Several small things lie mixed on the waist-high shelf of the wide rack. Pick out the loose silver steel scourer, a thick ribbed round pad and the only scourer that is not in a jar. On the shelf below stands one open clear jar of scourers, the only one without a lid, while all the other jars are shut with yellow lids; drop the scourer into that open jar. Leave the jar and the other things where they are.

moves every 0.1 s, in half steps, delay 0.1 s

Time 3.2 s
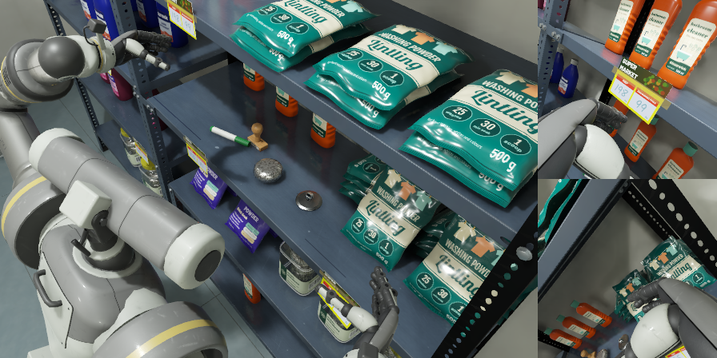C547 R529638329459508591589524538080t513490603i518589604m503590605r489590602l476588586e502691235 L448616447591541511512501401081t513510603i518411604m503411605r489410602l476412586e353647444

hold
Lt500501500i500498500
Lt500507497i500492496m500495498r500498499
Lt500514493i500488493m500490494r500492496l499496497
Lt499517489i500483489m500483488r500488493l499491493
Lt500514489i500485489r500483488l498485486
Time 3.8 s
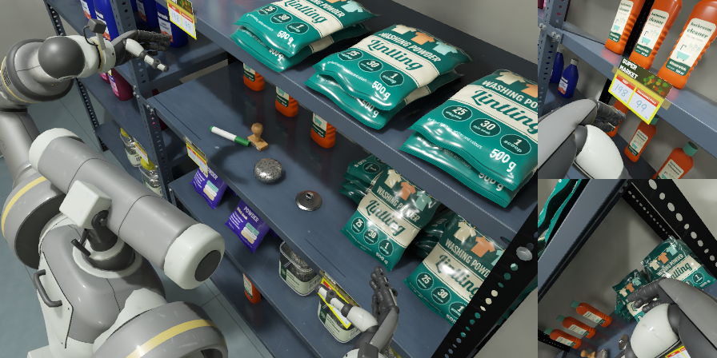C547 R529638329459508591589524538080t513490603i518589604m503590605r489590602l476588586e502691235 L448616447591541511512501401081t513523597i518402600m503401599r489403598l476410584e353647444

Li500489491m500491493l499487488
Lm500494496r500492493
Lt500502498i500497496r500496497
Lt500500499i500500499m500499500r500501500l499498497
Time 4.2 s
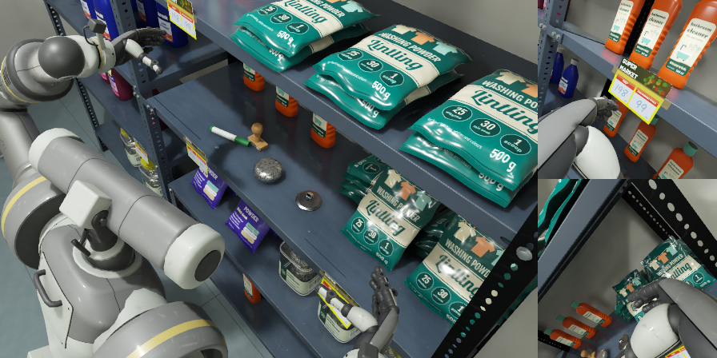C547 R529638329459508591589524538080t513490603i518589604m503590605r489590602l476588586e502691235 L448616447591541511512501401081t513531590i518391591m503390592r489390588l475398574e353647444

L498506502498502502500t500498501i500501500m500502501r500502501
L496518504496506504500t500499501i500500501m500501500r500501500l500500501
L498538508492514508500t500497503i500503503m500504503r500503503
L503558512489522513500t500498502i500501501m500501501r500505504l501502502
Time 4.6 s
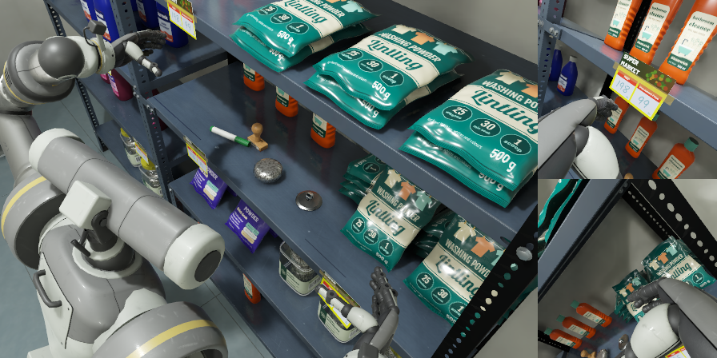C547 R529638329459508591589524538080t513490603i518589604m503590605r489590602l476588586e502691235 L447621448590544505507498400081t513529591i518392592m503392593r489391589l475398574e355654446

L513578515491526517500t500491506i500505503m500504502r500505504
L527590516495528518500t500498502i500504503m500502502r500501501
L541594516499528520500t500498502i500505504m500504504r500502502l500502502
L553592515505524518500t500500501i500505504m500504504r500504503l500502502
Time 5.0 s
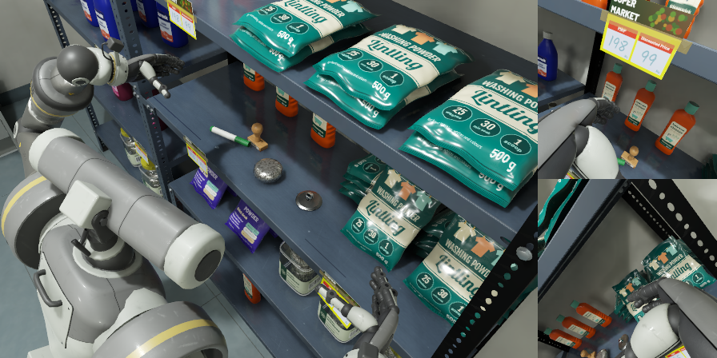C547 R529638329459508591589524538080t513490603i518589604m503590605r489590602l476588586e502691235 L453640451582556485486493401081t513525595i518397595m503395596r489395593l476400576e362673448

L559590513509520516500t500498502m500505504l500503503
L563588508511520515500t500497502
L566584506513518513500t500496502i500503501m500502500r500501501
L566580504515514513500t500494503i500505502m500503501e513484511
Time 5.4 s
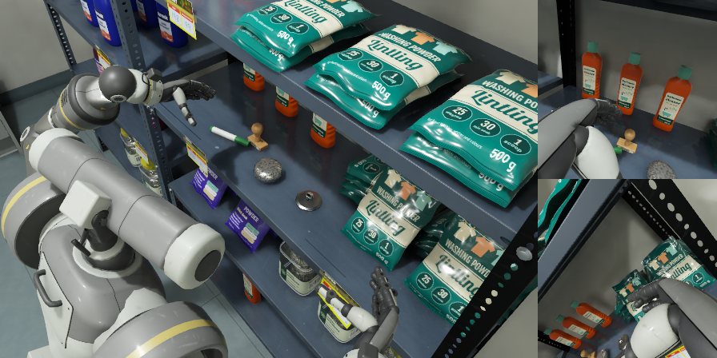C547 R529638329459508591589524538080t513490603i518589604m503590605r489590602l476588586e502691235 L466660453571566478472498404081t513522597i517401598m503400599r489400596l476403579e362675448

L564580502517512515500t500499500i501500500m500501500e539506518
L566582500519512517500t500499500i500500501e563540520
L562576494517510517500t500502499i500497499m500499500
L552566491515506515500
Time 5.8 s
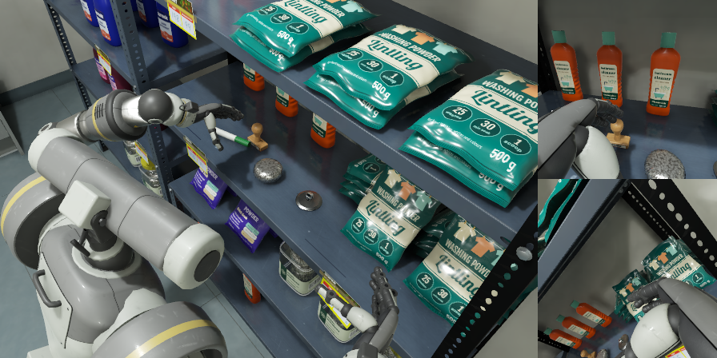C547 R529638329459508591589524538080t513490603i518589604m503590605r489590602l476588586e502691235 L480678453560578481463506407081t513519598i518402599m503401599r490400596l476403579e374682452

L538548492513504513500i500499499
L524534493509504510500
L512520495504502506500
L504508498
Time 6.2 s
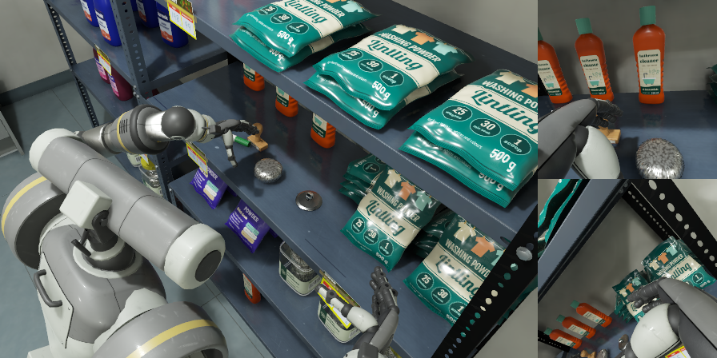C547 R529638329459508591589524538080t513490603i518589604m503590605r489590602l476588586e502691235 L486687451553583485459510409081t513520598i518401598m503400600r490400596l476403579e382688452

hold
hold
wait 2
L510506503t500499501i500501501m500501501r500501501
L522516507t500497502i500502501r500503502l500502501
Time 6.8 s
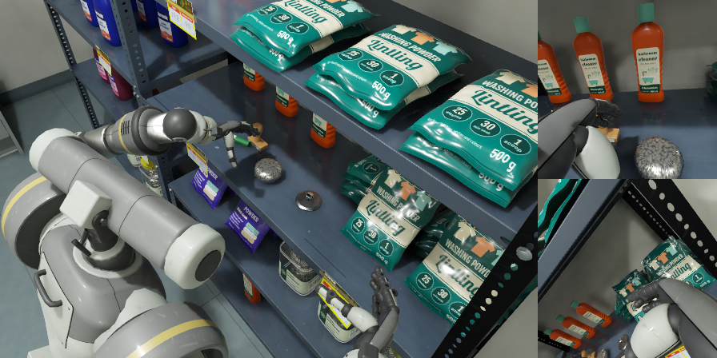C547 R529638329459508591589524538080t513490603i518589604m503590605r489590602l476588586e502691235 L486687451554583485460510409081t513520598i518401598m503401600r490400596l476403579e384688452

L539532508t500499501i500501501m500501501r500502501l500501501
L546544507t500499500i500502501m500501500r500503501l500502502
L542550504t500494502i500504502m500503501r500502501
L532550498t500499501i500503502m500504502r500503502l500503502
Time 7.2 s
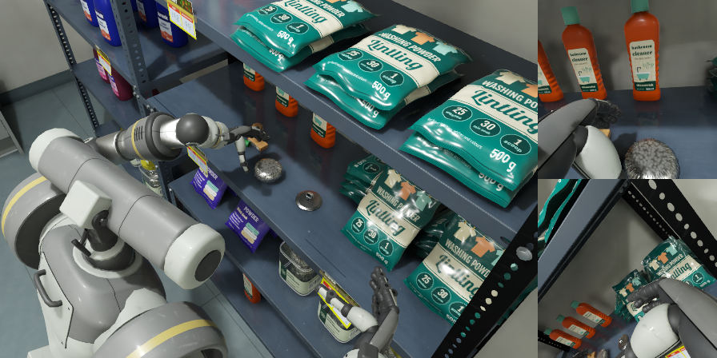C547 R529638329459508591589524538080t513490603i518589604m503590605r489590602l476588586e502691235 L495695453553583485459510409081t513518599i518403600m503402601r490403598l476405581e391695451

L522544495i500501500m500501500
L514536495t500497501i500502501m500501500r500503502l500502502
L508526498t500499500i500502501m500502501
L504516500t500497501i500499500m500499500
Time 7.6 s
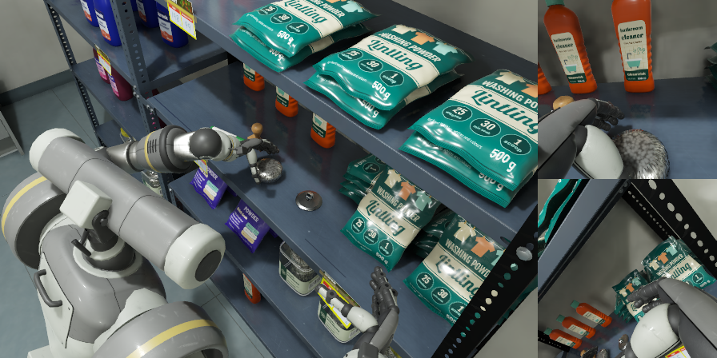C547 R529638329459508591589524538080t513490603i518589604m503590605r489590602l476588586e502691235 L499704452553583485459510409081t512515601i518406601m503404601r490406600l476408583e392699449

L502508500t500492502i500502500m500501500
Lt500499501i500501501m500501502
Lt500498501i500503501m500501501
Lt500504499i500498499r500502501l500503502
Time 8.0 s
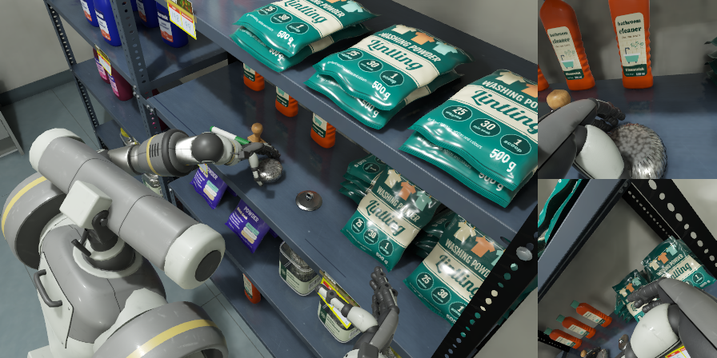C547 R529638329459508591589524538080t513490603i518589604m503590605r489590602l476588586e502691235 L500705452554583485460510409081t512512602i518407602m503406603r490407601l476409583e393699449

Lt500499501i500501501m500503501r500505501l500506504
Lt500496502i500504502m500506502r500508501l500508505
Lt500492503i500509504m500509502r500510501l500508504
Lt500490502i500511503m500511502r500506500l500503502
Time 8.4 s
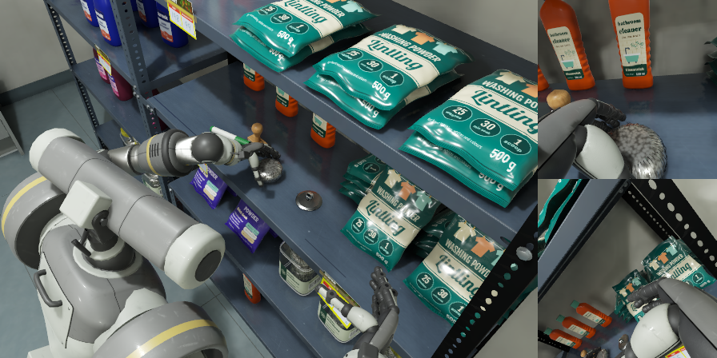C547 R529638329459508591589524538080t513490603i518589604m503590605r489590602l476588586e502691235 L500705452554583485460510409081t512509604i518411604m503411605r490415602l476417588e392699449

Lt500491501i500509502m500506501r500506500l500502501
Lt500497500i500504500m500505500l500502501
Lt501495502i500501501m500501500
Lt501487502i500505501m500502500
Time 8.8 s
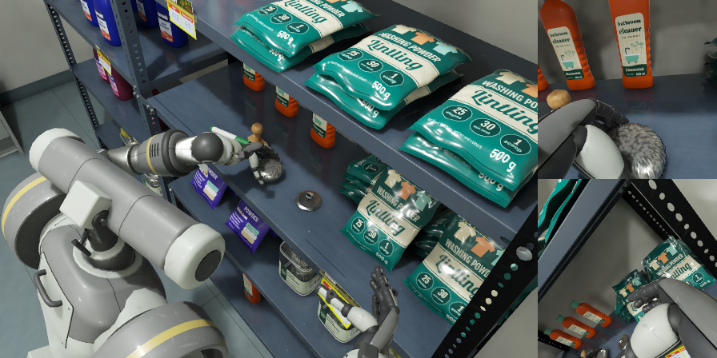C547 R529638329459508591589524538080t513490603i518589604m503590605r489590602l476588586e502691235 L500705452554583485460510409077t512506604i518416605m503417605r490420602l476420590e392699449

Lt501479502i500509502m500503500
L500498500t500480501i500510501m500505500r500504501
L500492500t499482501i500511502m500506500
L500482500
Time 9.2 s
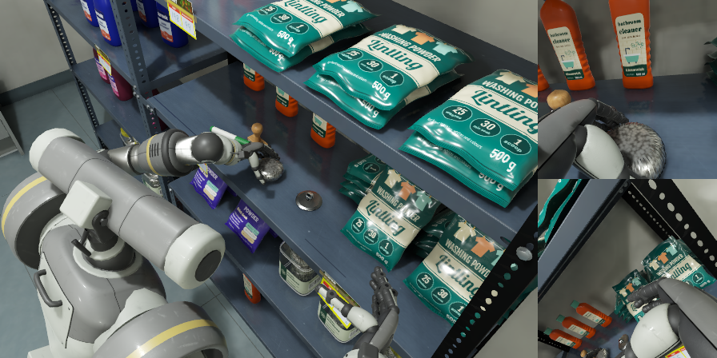C547 R529638329459508591589524538080t513490603i518589604m503590605r489590602l476588586e502691235 L500704452553583485460510409074t513502605i518416605m503416605r489420602l476420590e393699449

L500472500r501503500
L500470500i499511502
L500480500
hold
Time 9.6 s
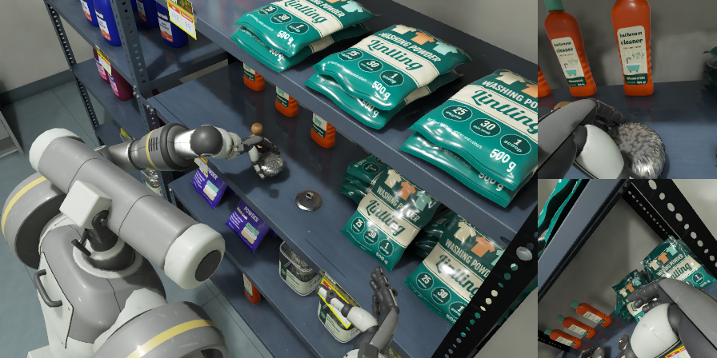C547 R529638329459507591589524538080t513490603i518589604m503590605r489590602l476588586e502691235 L500699452554583485460510409074t513502605i518416606m503416605r490420602l476420590e394697450

hold
hold
L491498490498504500500
L479496479496510500500t498483501r500504500
L464492468492518500500
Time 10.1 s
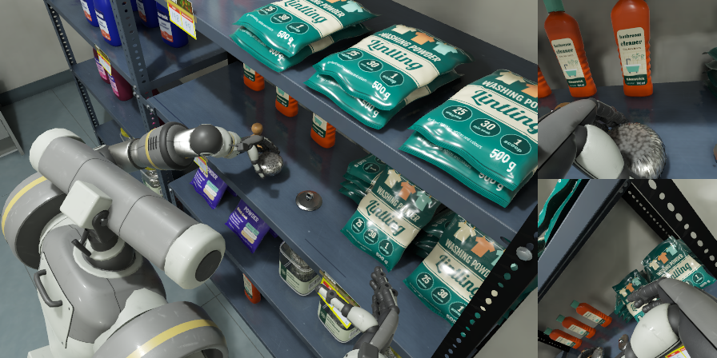C547 R529638329459508591589524538080t513490603i518589604m503590605r489590602l476588586e502691235 L498699451553583483458509410074t513502605i518416606m503416605r490420602l476420590e392696450

L454490459488524499500
L447488453486528499500
L445488451484532499500
L445490451484532499500e427452492
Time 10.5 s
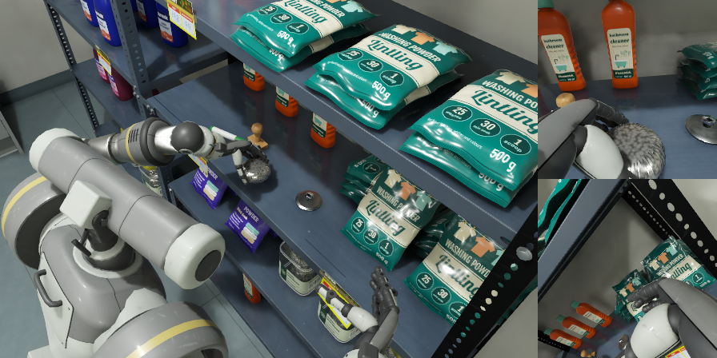C547 R529638329459508591589524538080t513490603i518589604m503590605r489590602l476588586e502691235 L488696441549580466441501419074t512503605i518416606m503416605r489420602l476420590e376688450

L447494451484532499500e429444490
L447504449482532499500
L449514449482530499500
L455536446486528497500
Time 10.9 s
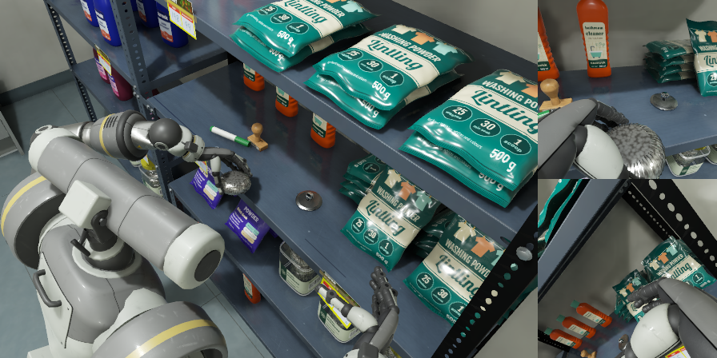C547 R529638329459508591589524538080t513490603i518589604m503590605r489590602l476588586e502691235 L476696429539574445423493436074t512503605i518416606m503416605r489420602l476420590e361673448

L461560448488524495500
L474580457490516493500t501482502r501504501
L490592469496506492500
L507598478499500490500
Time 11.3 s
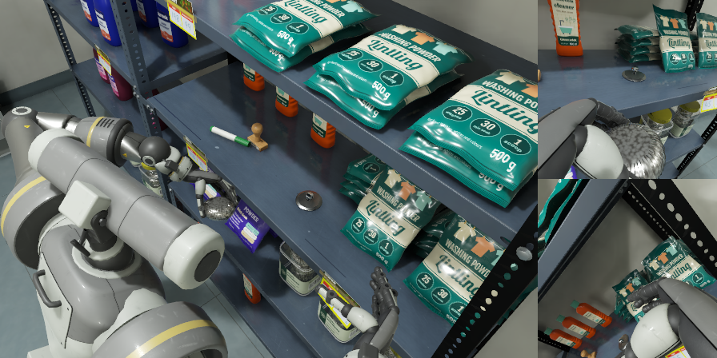C547 R529638329459507591589524538080t513490603i518589604m503590605r489590602l476588586e502691235 L468710418533568434414492449074t512503605i518416606m503416605r489420602l476420590e357669446

L517598487503496490500
L532592498507492490500
L543584508507490488500
L545566515507490488500
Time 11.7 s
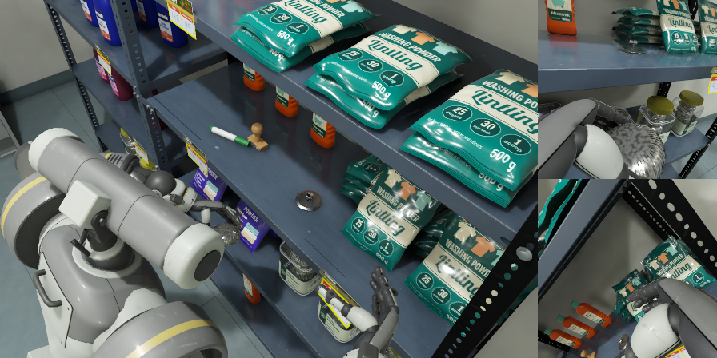C547 R529638329459508591589524538080t513490603i518589604m503590605r489590602l476588586e502691235 L474731416541567438416500446074t512503605i518416606m503416605r489420602l476420590e359695437

L543546518507490490500
L533528514506492494500
L523514511504496496500
L512506507502498498500t499482501r501503500
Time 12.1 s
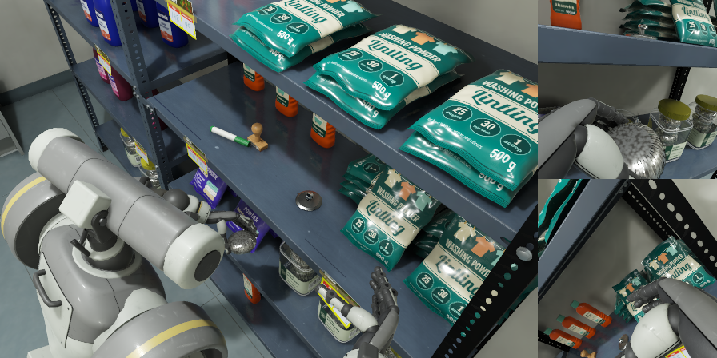C547 R529638329459508591589524538080t513490603i518589604m503590605r489590602l476588586e502691235 L482741419549566443420509441074t512503605i518416606m503416605r489420602l476420590e364706433

L504502502502498500500
L500500500
hold
hold
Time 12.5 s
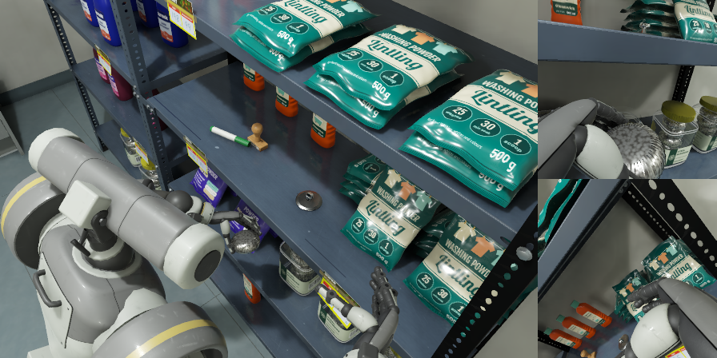C547 R529638329459508591589524538080t513490603i518589604m503590605r489590602l476588586e502691235 L483741420550567444420510440074t512503605i518416606m503416605r490420602l476420590e365707432

hold
L504500500500500494500
L510500501501498488500
L522504505503498480500
L539506510505498474500
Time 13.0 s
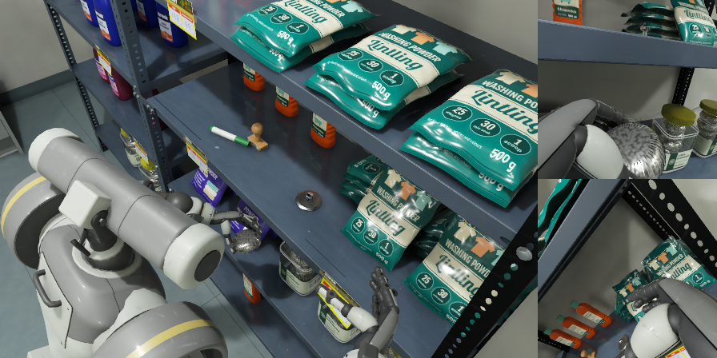C547 R529638329459508591589524538080t513490603i518589604m503590605r489590602l476588586e502691235 L485741420554564445422515440074t512503605i518416606m503416605r490420602l476420590e366709431

L559508517509496473500
L573510522511494475500
L579514522513494481500
L579516524515494487500
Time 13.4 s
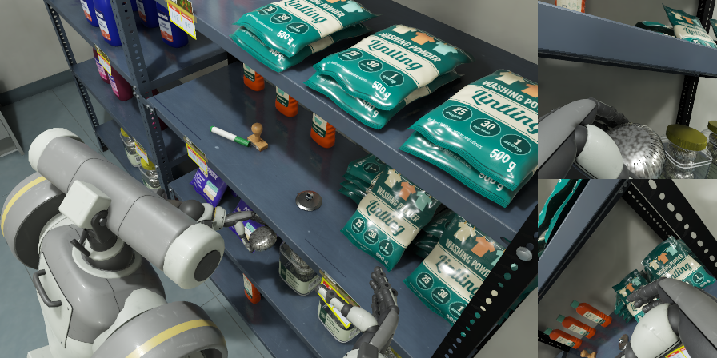C547 R529638329459508591589524538080t513490603i518589604m503590605r489590602l476588586e502691235 L499743424567555451428534439074t512503605i518416606m503416605r490420602l476420590e378718429

L580516526516492493500t501482502
L578516526514492497500
L569516522512494499500
L559516521512494501500
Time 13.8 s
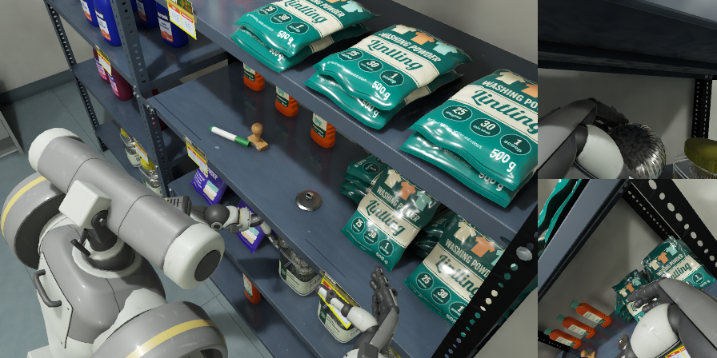C547 R529638329459508591589524538080t513490603i518589604m503590605r489590602l476588586e502691235 L517747430572557461433544440074t512503605i518416606m503416605r490420602l476420590e394724426

L545516517510496503500
L535514514506496502500
L523512511504498502500
L512510505
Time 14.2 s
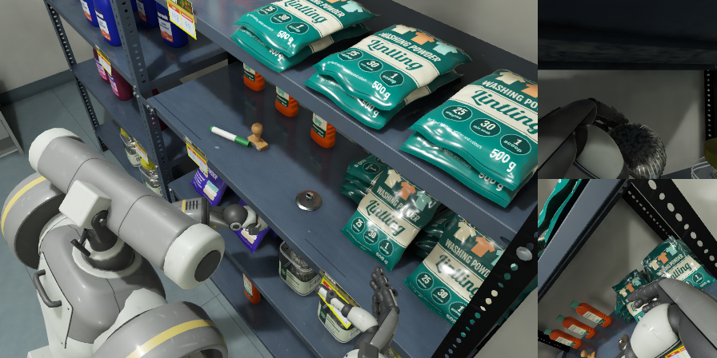C547 R529638329459508591589524538080t513490603i518589604m503590605r489590602l476588586e502691235 L527750434573560466434547441074t513503605i518416606m503416605r490420602l476420590e403725425

L504506504
L502502500500498500500
L500500500
hold
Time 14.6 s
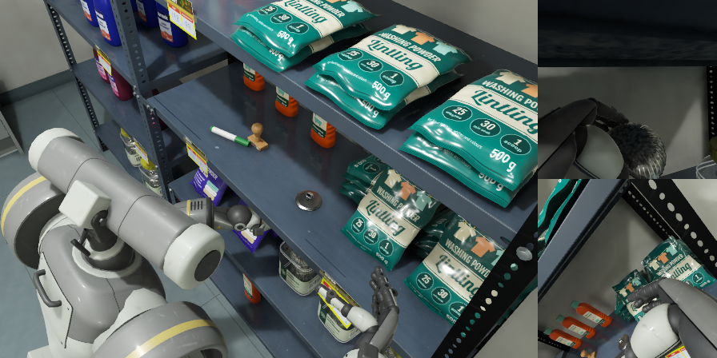C547 R529638329459508591589524538080t513490603i518589604m503590605r489590602l476588586e502691235 L528751434572561467434547441074t513503605i518416606m503416605r490420602l476420590e404726425

hold
Lt499483501
L498500498
L496500496
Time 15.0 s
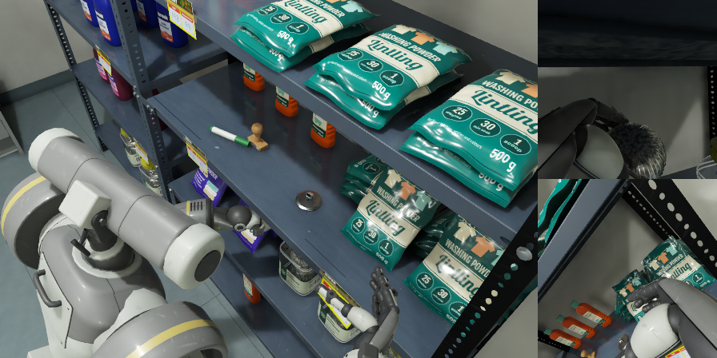C547 R529638329459508591589524538080t513490603i518589604m503590605r489590602l476588586e502691235 L527751434573561467434547441074t512503605i518416606m503416605r490420602l476420590e404726425

L496500496t500491501i499505501m500503500r500502500
Lt501500500i500499500m500499500r500500501
Lr500499500l500499500
Lt500501500m500499500r500499500
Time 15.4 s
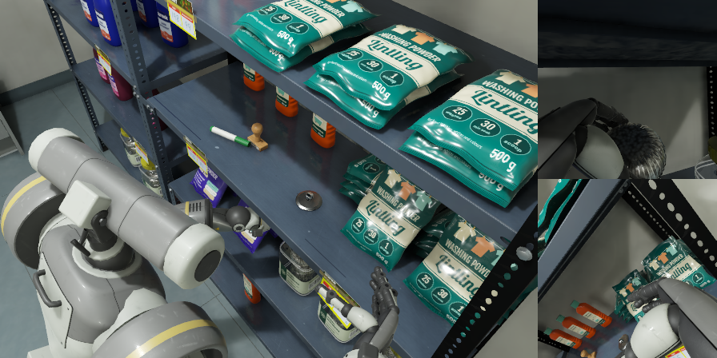C547 R529638329459508591589524538080t513490603i518589604m503590605r489590602l476588586e502691235 L527751434573561467434547441077t513504605i518415605m503415605r489419603l476420590e403726424

L498500500i500499500m500499500r500499500l500499499
Lt500501500m500499500r500498500l500498499
Lt500504499i500496498m500495500r500495500l500495498
Lt500507497i500494497m500493498r500490498l500490495
